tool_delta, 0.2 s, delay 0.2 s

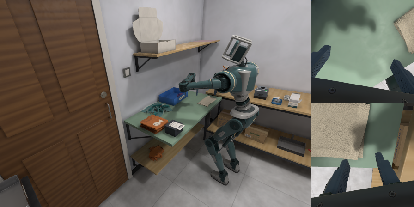R 674 725 1699, -1 100 0, 45 0 89, 47. L 349 658 1539, 0 100 -1, 99 0 -10, 110. Base. Camera 806, -3 43 90, 100 7 0

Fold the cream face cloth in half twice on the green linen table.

R507497541507501532500 L508435478500500474500 B500500500
